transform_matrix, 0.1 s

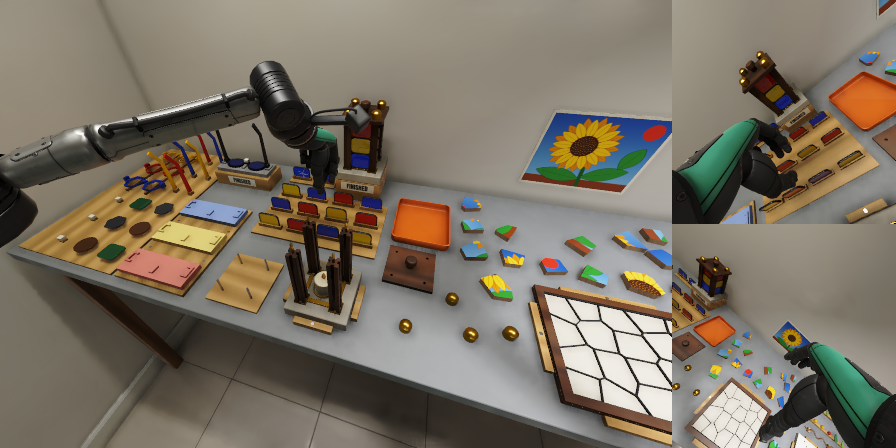R 409 -364 417, 1 0 -100, 100 -1 1, 96, tips 15 -12 123, 21 106 124, 4 106 125, -13 107 122, -28 104 102. L 603 111 160, 1 1 -100, -99 16 -1, 26, tips 15 -26 124, 24 -68 125, 6 -68 126, -10 -40 66, -21 -39 60. Base. Head 9 33. Camera 161 13 462, 72 13 -68, 15 -99 -3
right matrix: 0.009 1.000 0.006 0.409 1.000 -0.009 0.001 -0.364 0.001 0.006 -1.000 0.417; gripper: 0.096; thumb: 0.015 -0.012 0.123; index: 0.021 0.106 0.124; middle: 0.004 0.106 0.125; ring: -0.013 0.107 0.122; little: -0.028 0.104 0.102
left matrix: -0.160 -0.987 0.008 0.603 -0.987 0.160 0.005 0.111 -0.007 -0.007 -1.000 0.160; gripper: 0.026; thumb: 0.015 -0.026 0.124; index: 0.024 -0.068 0.125; middle: 0.006 -0.068 0.126; ring: -0.010 -0.040 0.066; little: -0.021 -0.039 0.060
base: 0.000 0.000 0.000
head: 0.151 0.581

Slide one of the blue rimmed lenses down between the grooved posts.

right matrix: 0.009 1.000 0.006 0.408 1.000 -0.009 0.001 -0.364 0.001 0.006 -1.000 0.418
left matrix: -0.160 -0.987 0.008 0.601 -0.987 0.160 0.005 0.110 -0.006 -0.007 -1.000 0.135; gripper: 0.027; thumb: 0.015 -0.026 0.125; index: 0.024 -0.068 0.126
